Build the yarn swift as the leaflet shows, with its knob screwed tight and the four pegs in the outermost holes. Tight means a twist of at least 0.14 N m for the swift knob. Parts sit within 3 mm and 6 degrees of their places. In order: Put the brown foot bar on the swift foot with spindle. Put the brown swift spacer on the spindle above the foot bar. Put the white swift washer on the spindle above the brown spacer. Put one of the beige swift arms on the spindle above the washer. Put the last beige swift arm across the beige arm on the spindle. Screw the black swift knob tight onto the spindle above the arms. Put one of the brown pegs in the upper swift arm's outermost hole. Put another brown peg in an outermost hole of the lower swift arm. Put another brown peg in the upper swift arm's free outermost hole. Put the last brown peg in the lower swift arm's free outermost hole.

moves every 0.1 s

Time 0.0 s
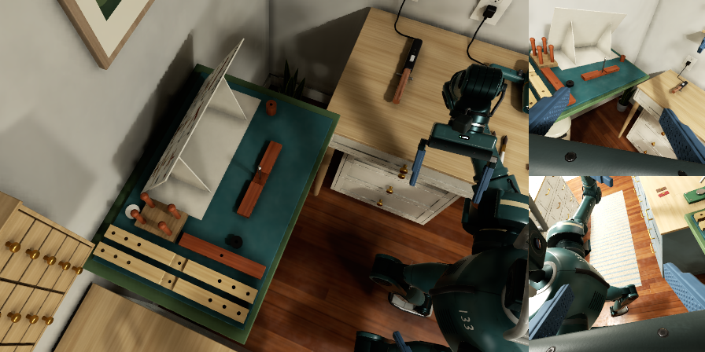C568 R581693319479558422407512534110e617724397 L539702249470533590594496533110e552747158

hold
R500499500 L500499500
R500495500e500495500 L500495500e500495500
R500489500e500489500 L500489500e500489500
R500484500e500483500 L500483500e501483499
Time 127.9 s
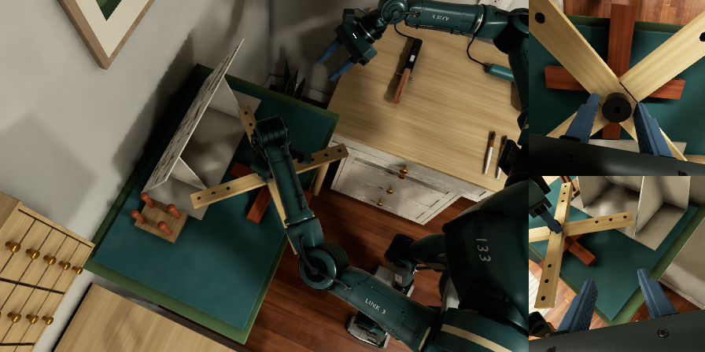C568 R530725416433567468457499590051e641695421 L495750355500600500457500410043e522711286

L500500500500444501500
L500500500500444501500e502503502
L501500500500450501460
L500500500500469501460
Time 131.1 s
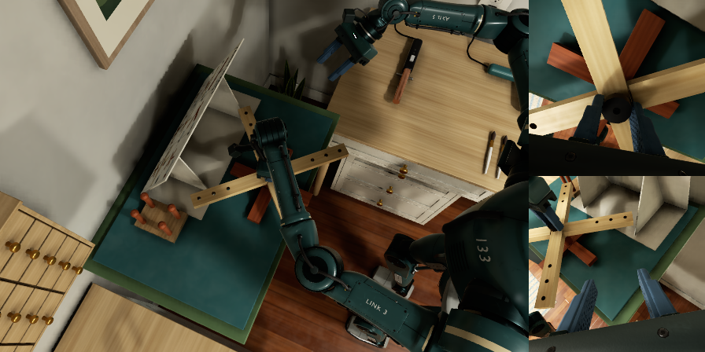C568 R530725416433567468457499590051e641695421 L494751355500600501517499598032e519705284

L501504500499512500500
L501504500499515500500
L501504500499516500500
L501504500498516499500
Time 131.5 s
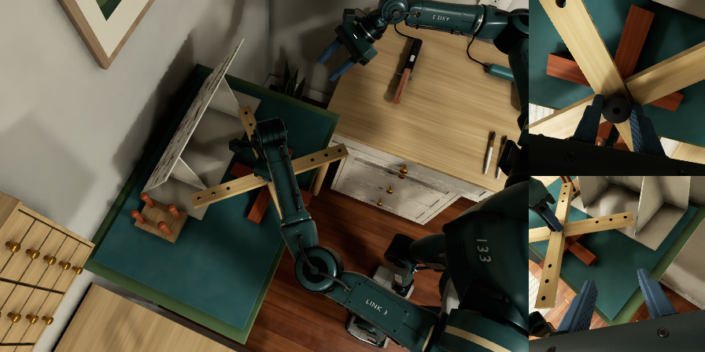C568 R530725416433567468457499590051e641695421 L495751355500600501535499594032e519705284

L501504500498516499500
L501504500499516500500
L500504500499515500500
L500504499499510500500
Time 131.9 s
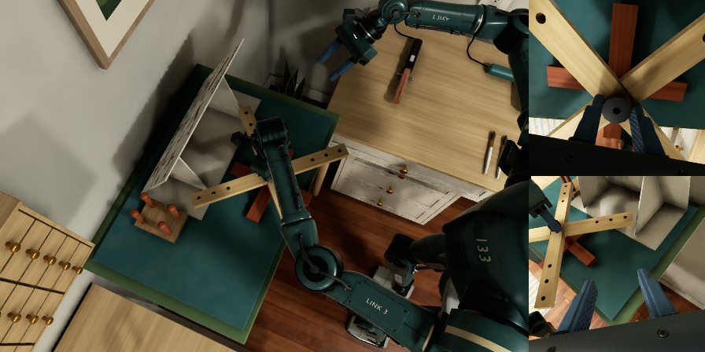C568 R530725416433567468457499590051e641695421 L495751355500600501554499584032e519704284

hold
hold
L500500500500500500500
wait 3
L500500500500500500515
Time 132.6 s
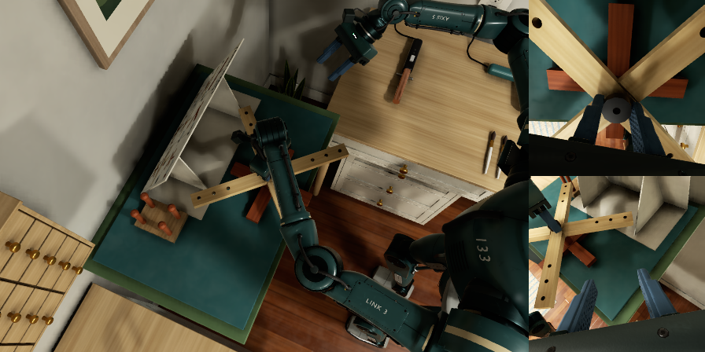C568 R530725416433567468457499590051e641695421 L495751355500600501557499582032e519705284

hold
hold
hold
hold
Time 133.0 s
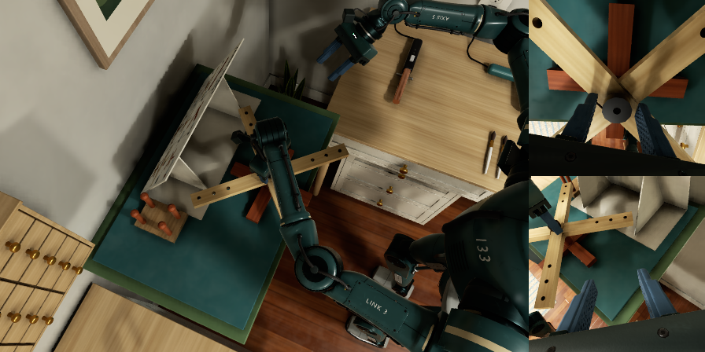C568 R530725416433567468457499590051e641695421 L495751355500600501557499582047e519705284

L499492500500501501500
L498481499500501502481
L485473492506500508500
L469472484512500516500
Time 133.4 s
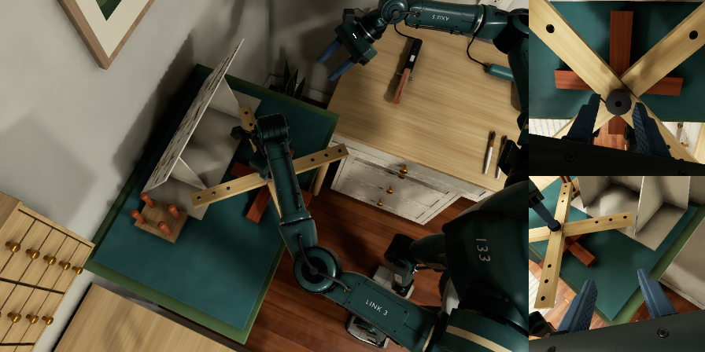C568 R530725417433567468457499590051e641695421 L493744354495600504558500582036e517702281

L456481475514500519500
L452493471512501516500
L450503469510501513500
L450505469510500512500
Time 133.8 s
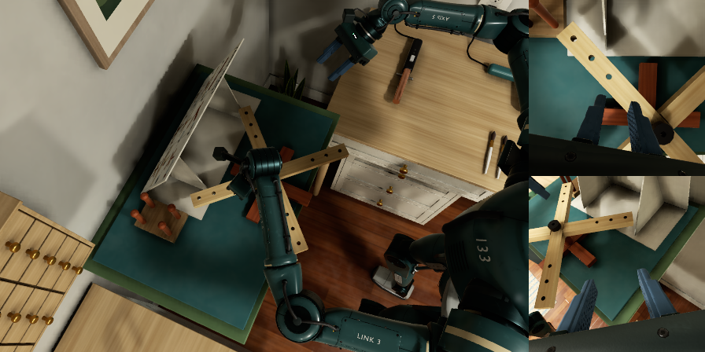C568 R530725416433567468457499590051e641695421 L474739341471593520558500582028e509704260

L451506469509500512500
L450506469508500512500
L450507469508501511500
L451507469508501511500
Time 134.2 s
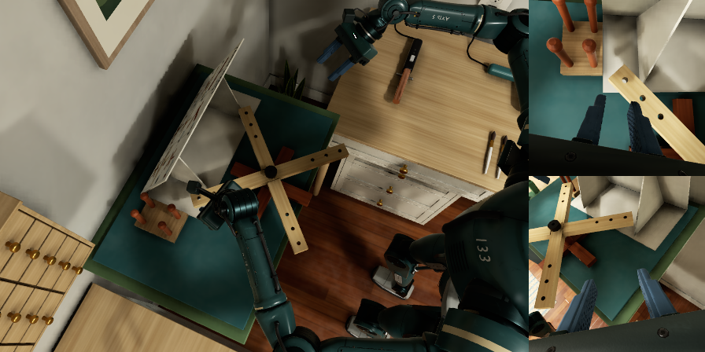C568 R530725416433567468457499590051e641695421 L453742328455584531558501581028e508708243

L455506470508500510500
L459505473507500509500
L468503480506500507500
L478503486504500506500
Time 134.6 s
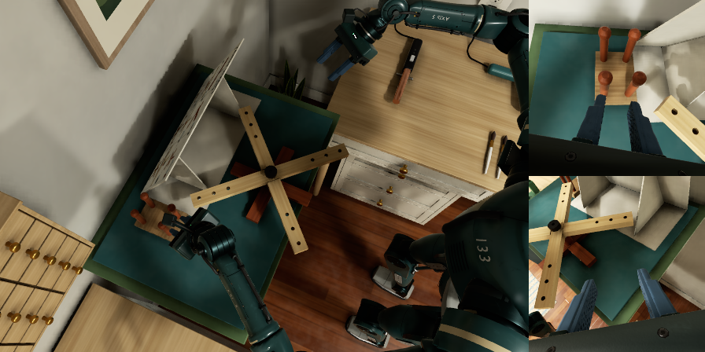C568 R530725416433567468457499590051e641695421 L436744316445574539558500582028e509711233

L488502492
hold
hold
hold
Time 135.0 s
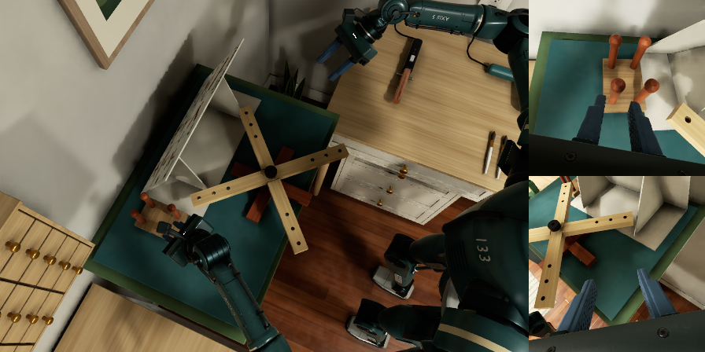C568 R530725416433567468457499590051e641695421 L433744314442571540558501582028e510712232

hold
L496508504
L491515507501500500500
L488522509
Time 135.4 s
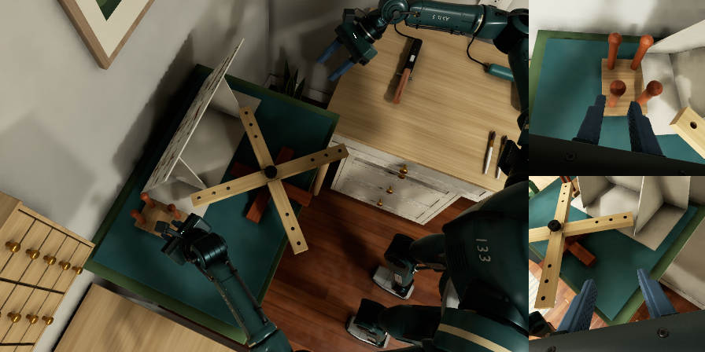C568 R530725416433567468457499590051e641695421 L431748315442571541558500582028e510713234

L487521509
L489519508
L491516507
L492514506
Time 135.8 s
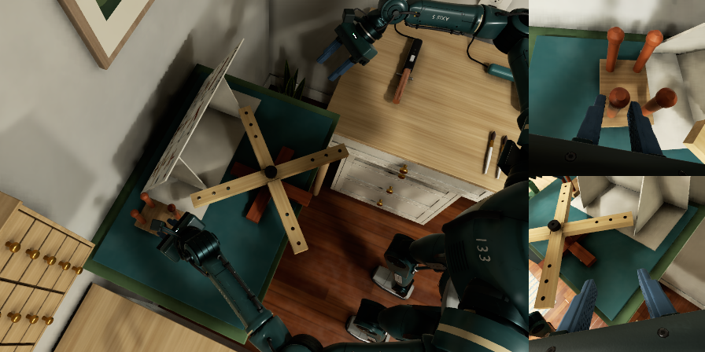C568 R530725416433567468457499590051e641695421 L426756319442571541558500582028e510715241

L493511506
L496506503
L499502501
hold
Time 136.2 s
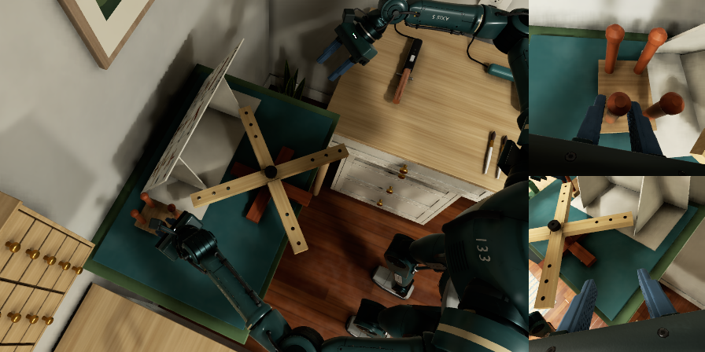C568 R530725416433567468457499590051e641695421 L424758320442571541558500582028e510716245

L500500500500499500472
hold
hold
hold
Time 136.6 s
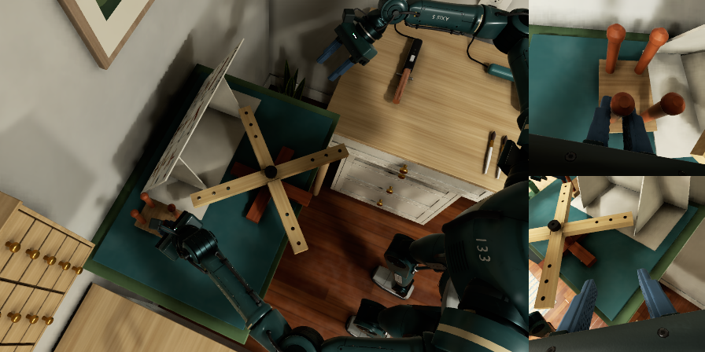C568 R530725416433567468457499590051e641695421 L424758320442571540557500582015e510716245

hold
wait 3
L500488500
L502476500
L512467501501502500500
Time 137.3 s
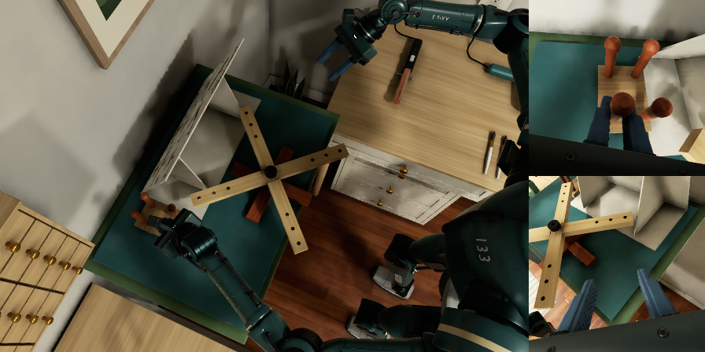C568 R530725416433567468457499590051e641695421 L425752320442571540557500582015e509714244

L526466501500505499500e496486476
L539470501499507499500e498488470
L548478502499508499500e500494472
L552484505500509499500
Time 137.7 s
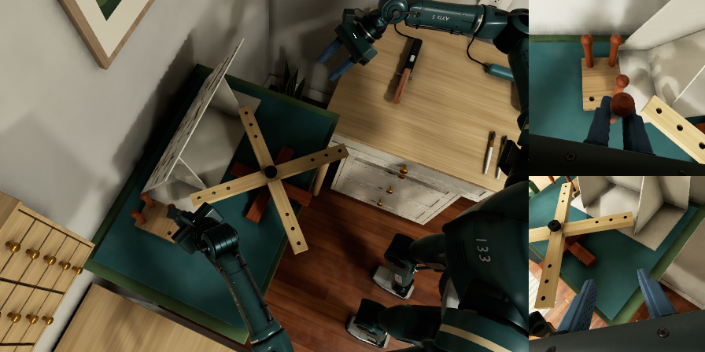C568 R530725416433567468457499590051e641695421 L443740321447571546565500576015e509710233

L554485509500510499500
L554487514500510499500
L553490519500510499500
L552492523500509499500
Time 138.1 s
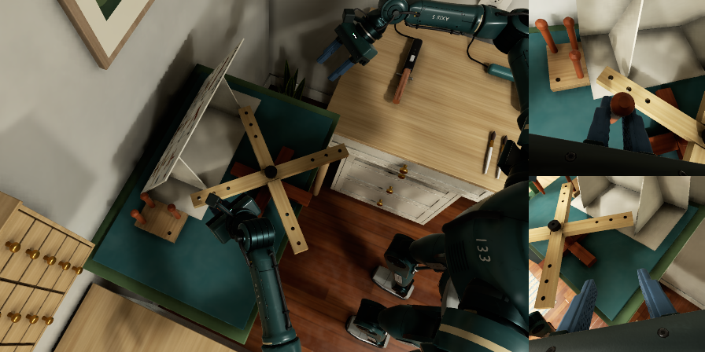C568 R530725416433567468457499590051e641695421 L465735328454572553575500566015e510710228

L551494526500509499500
L550495528500509500500
L549496530500509500500
L548497531501509500500
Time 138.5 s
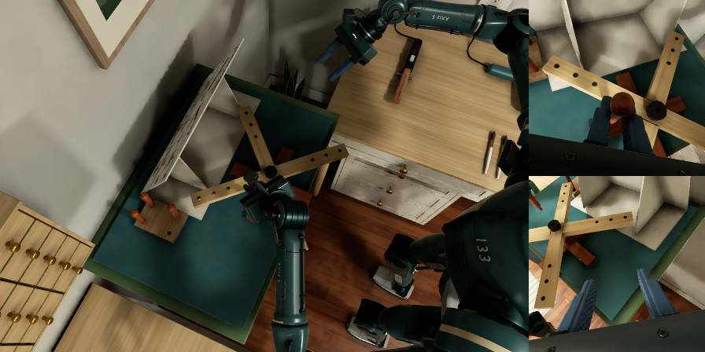C568 R530725416433567468457499590051e641695421 L485733341461572558583500556015e509711235

L548498532501509500500
L548498532501509500500
L549497532501509500500
L547498531500509500500
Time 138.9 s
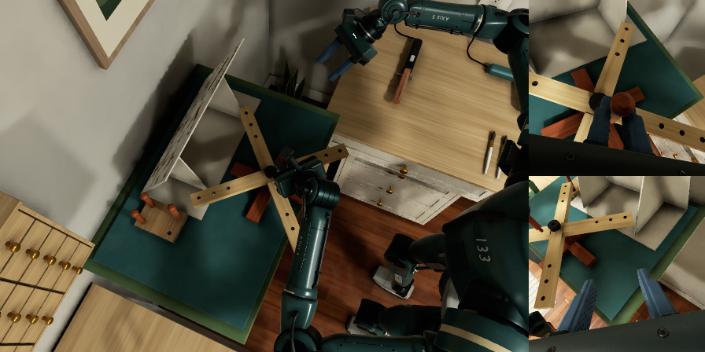C568 R530725416433567468457499590051e641695421 L505733355469571563590500544015e509712247

L547497531500509500500
L548497532501509500500
L547498531501508500500
L542498528501508500500
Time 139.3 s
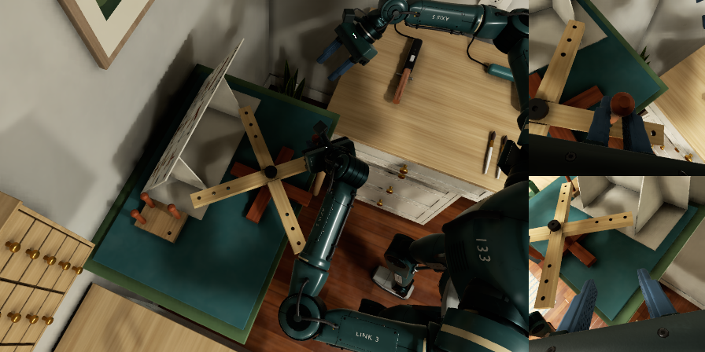C568 R530725416433567468457499590051e641695421 L524732369477571567594500533015e511712262

L537498524501507500500
L528498518501505500500
L520499512500504500500
L511499506
